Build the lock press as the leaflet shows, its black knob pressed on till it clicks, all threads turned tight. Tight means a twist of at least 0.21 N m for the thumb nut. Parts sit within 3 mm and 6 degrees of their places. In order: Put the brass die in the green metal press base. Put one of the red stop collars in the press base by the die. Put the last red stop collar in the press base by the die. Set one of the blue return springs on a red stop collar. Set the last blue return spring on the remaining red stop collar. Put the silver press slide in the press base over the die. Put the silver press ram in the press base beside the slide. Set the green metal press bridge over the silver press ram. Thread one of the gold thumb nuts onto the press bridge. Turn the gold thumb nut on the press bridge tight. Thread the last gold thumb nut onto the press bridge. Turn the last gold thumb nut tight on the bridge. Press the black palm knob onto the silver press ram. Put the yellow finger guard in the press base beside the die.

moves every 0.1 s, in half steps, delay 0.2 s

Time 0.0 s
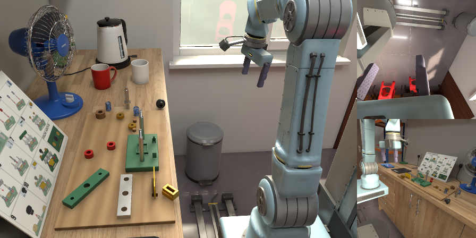C533 R556608477490599503461493592072e564540395

hold
R500504500
R500512500e500512500
R500524500e500526500
R500534500e500536500
R500542500e500540500
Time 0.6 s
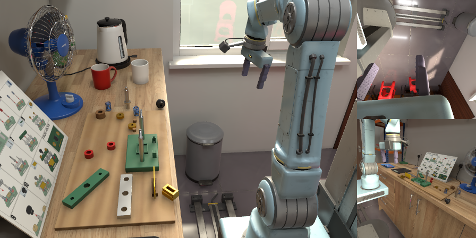C533 R556610477490599503461493592072e564541395

R500552500e500542503
R500550500e500542503
R500542500e500540500
R500536500e500538500
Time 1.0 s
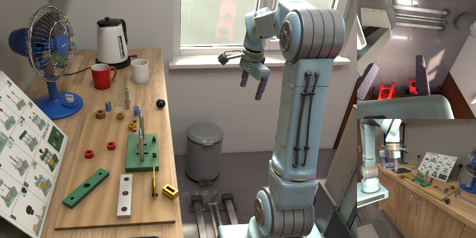C533 R556621477490599503461493592072e564550396

R500538500e500538500
R500538500e500540500
R500538500e500540500
R500538500e500540500
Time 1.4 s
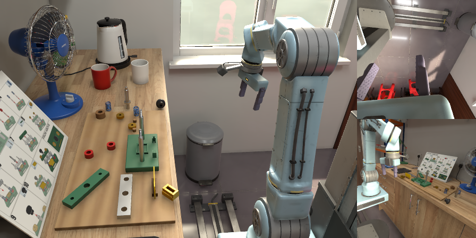C533 R556629477490599503461493592072e564559396

R500540500e500540500
R500540500e500540500
R500540500e500540500
R500540500e500540500
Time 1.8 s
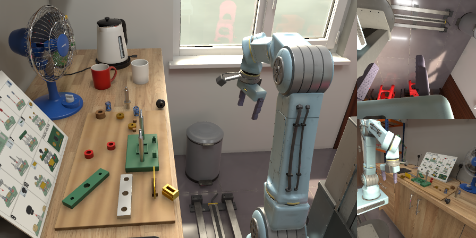C533 R556638477490599503461493592072e564568396

R500538500e500540500
R500538500e500540500
R500538500e500540500
R500532500e500540497
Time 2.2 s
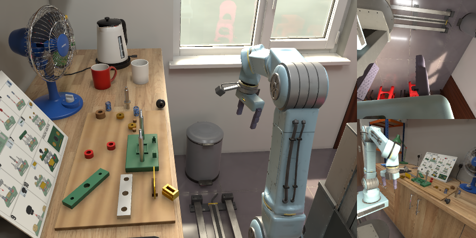C533 R556647477490599503461493592072e564577396

R500522500e500534497
Re500518497
hold
hold
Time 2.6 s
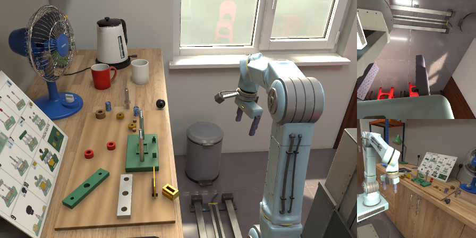C533 R556653477490599503461493592072e564585395

hold
hold
R474494472496494508480
R446488445490490517500
R429486426487486522500
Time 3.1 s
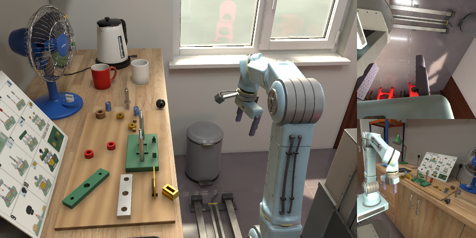C533 R556653477490599503461493592072e564585395

R426492421484484525500
R422494416484482525500
R420494417482482523500
R421494414481482524500
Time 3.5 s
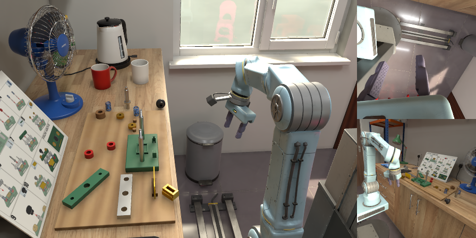C533 R542650462475597493453494588052e564584386

R422494416481482524500
R422492416480482523500
R422492416478482521500
R422492413478482521500
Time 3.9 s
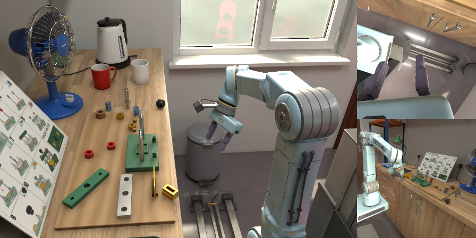C533 R525649444460589476443496582052e564584379

R424492415477482522500
R424490415477482522500
R426490418477482520500
R437492430484486515500
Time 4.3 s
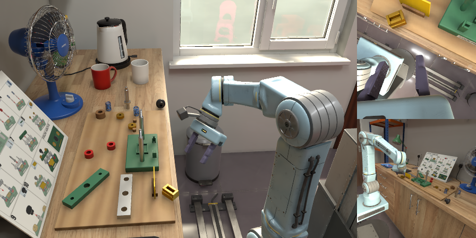C533 R508647425452576457432499574052e564584376

R453496448489492508500
R473498470494496505500
R489500488
hold
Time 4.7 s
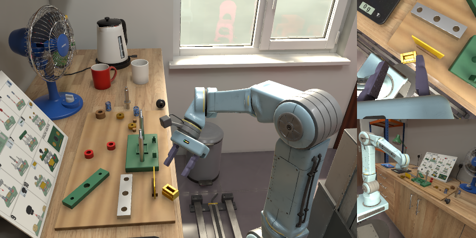C533 R494646410449564443425500567052e563584376

hold
hold
R500518497
R498536494
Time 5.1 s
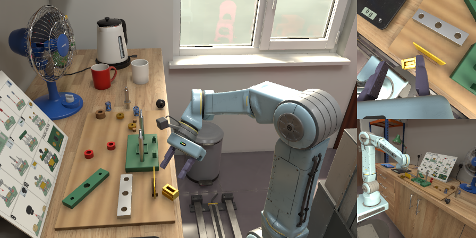C533 R493645408449563442425500566052e563584376

R497542492
R497542492
R500542493
R500540493
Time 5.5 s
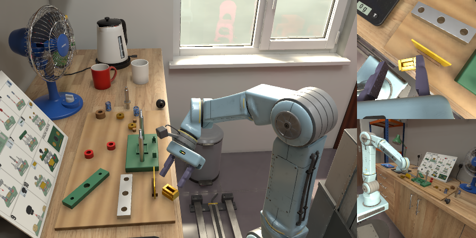C533 R492653407449563442425500566052e562584377

R501530494
R502518496
R502508496
hold
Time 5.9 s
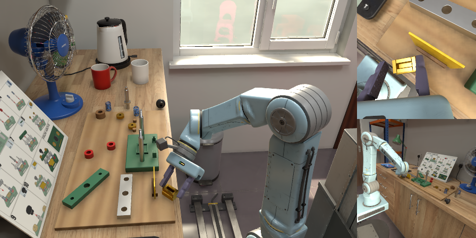C533 R492660405449563442425500566052e561584381

R500500500500498500500
hold
R500500500500500500500
R500500500500500500482
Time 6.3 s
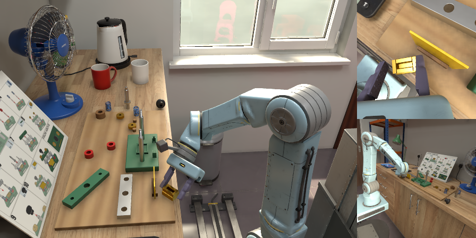C533 R492661405449563441425500566052e560584381

hold
hold
hold
hold
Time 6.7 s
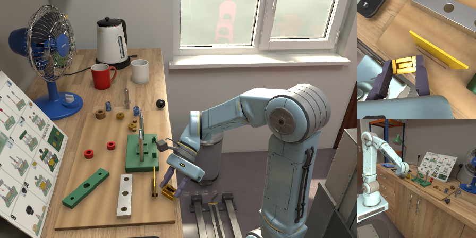C533 R492661405449563441424500566040e560584381

hold
R500500500500500500490
hold
hold
hold
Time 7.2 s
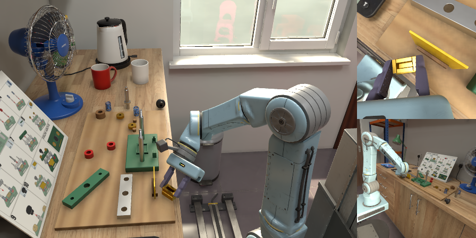C533 R492661405449563441424500566039e560584381

hold
R499466506
R496430511
R492408516
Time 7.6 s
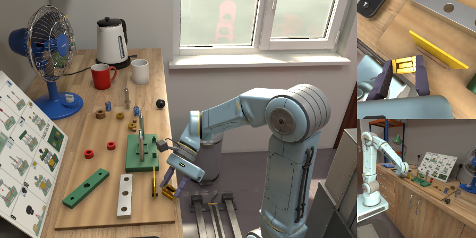C533 R492661405449563441424500566039e560584381

R488402524
R487402530498504501500
R487410532498508501500
R483432548500518500500
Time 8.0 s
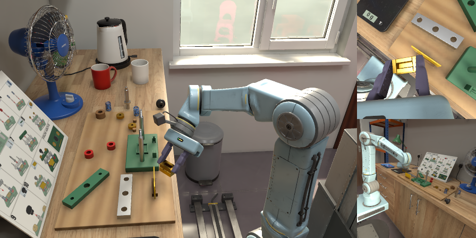C533 R490640410449563442425500566039e563584377

R481460564500530500500
R480496573500536503500
R481522574501536502500
R484540575500536500500
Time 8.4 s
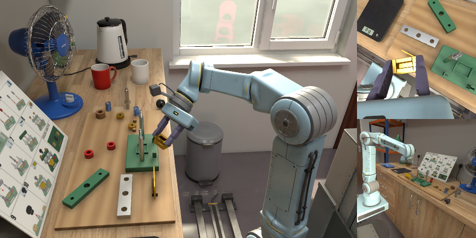C533 R487628421440563451437500578039e562584378

R484548572500536500500
R483552570500536500500
R480552567500538500500
R473552558500538500500
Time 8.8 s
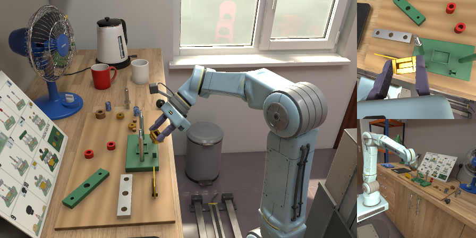C533 R483636437429563469460500592039e560584384

R465552546501534502500
R463552528500528500500
R469546508500520500500e494504519
R482530499500510500500
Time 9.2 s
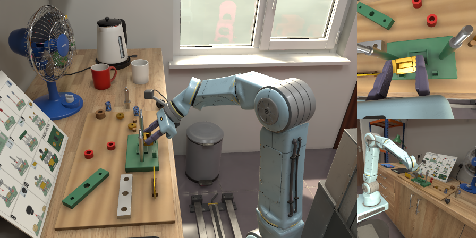C533 R476648449423563488485500599039e557585391

R494514499
R498504497
hold
hold
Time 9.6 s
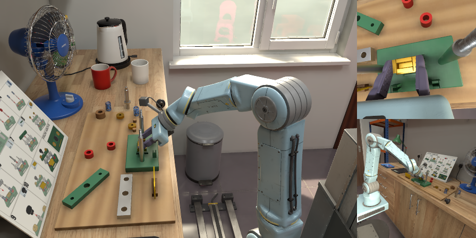C533 R472653449423563493491500600039e556586394

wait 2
R501500504
R500502510500502500500
R501506512
R500506507
hold
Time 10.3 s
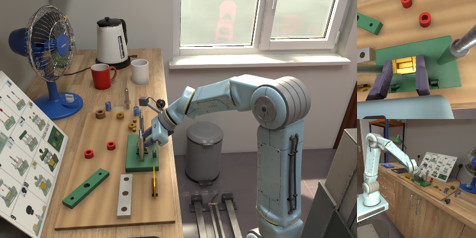C533 R472653451423563494492500600039e556586394

R500500500
hold
hold
R500502500
R500504500
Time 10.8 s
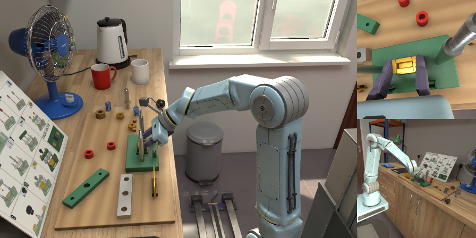C533 R472654451423563494492500600039e555586395

R500508500
R502508499
R502508499
R502508499
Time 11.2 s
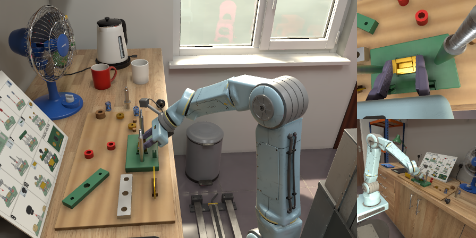C533 R472656452423563494492500600039e555586396

R502508499
R500500500
hold
hold
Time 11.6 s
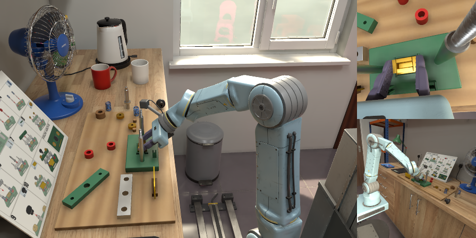C533 R472656452422563494492500600039e555586396

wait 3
R502500499500500500510
R502500499500500500508
hold
R500500500
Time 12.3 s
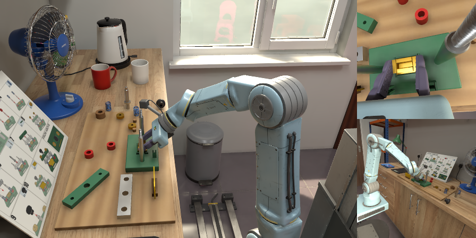C533 R472656452423563494492500600041e555586396

R500494500
R501474502
R502452503
R507436502
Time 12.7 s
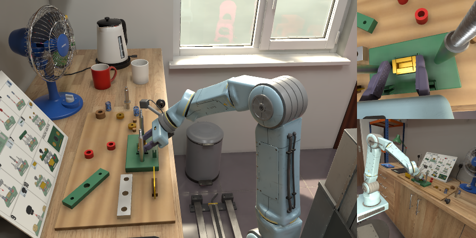C533 R472656452423563494492500600047e555586396

R513426500
R519420498
R520424500
R517434500
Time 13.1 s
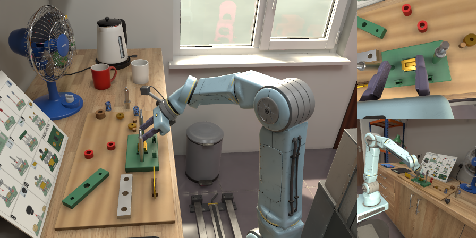C533 R474643452423563494492500600047e557585391

R513452500
R507476500
hold
hold
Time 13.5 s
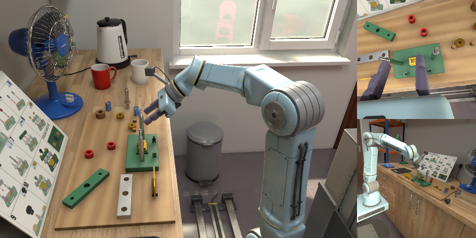C533 R478628452423563494492500600047e560584386

hold
hold
B500497500
B500491500
R500500503 B500481500
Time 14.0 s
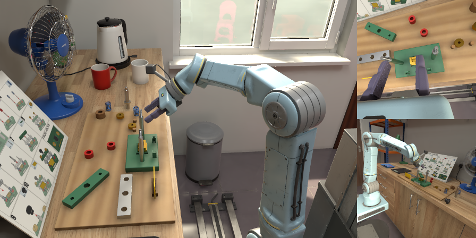C533 R478628452423563494492500600047e560584385

B500471500
R500500503500498500500 B500463500
B501456500
B501449500
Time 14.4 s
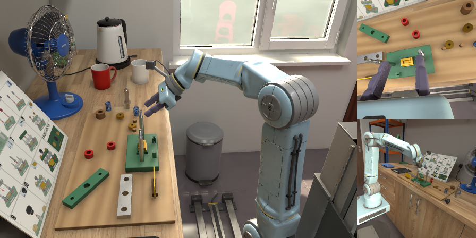C533 R477627462423563494492500600047e559584393

B500443500
B500439500
B500436500
B500435500
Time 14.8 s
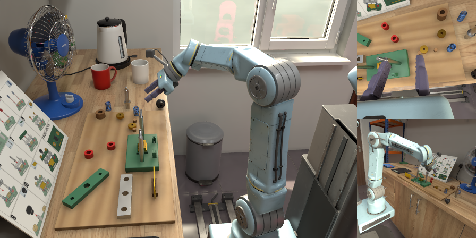C533 R475627485423563493492500600047e557584415

B501435500
B501436500
B500438500
B500442500
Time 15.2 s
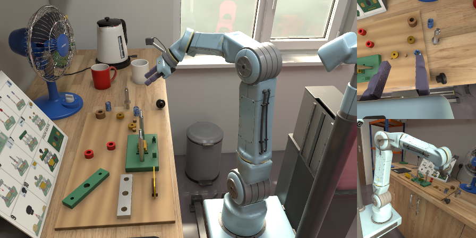C533 R473627514423563493492500600047e554584444

B500447500
B500454500
B501461500
B501469500
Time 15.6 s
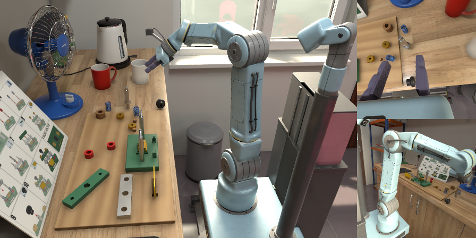C533 R471627539423563493491500600047e552584470

B500477500
B499487500
hold
hold
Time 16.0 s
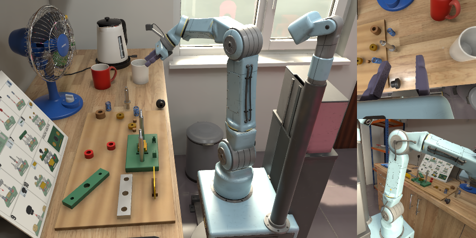C533 R470627551423563493491500600047e551584484

hold
hold
hold
R488502467500492500494
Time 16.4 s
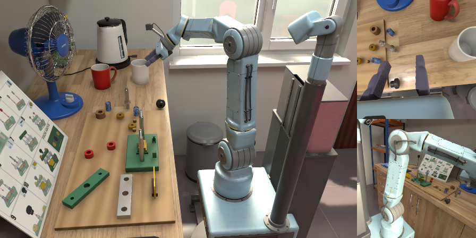C533 R470627551423563493491500600047e551584485

R473506430500484497500
R463512410500480497500
R460522403500478497500
R459524398500476497500
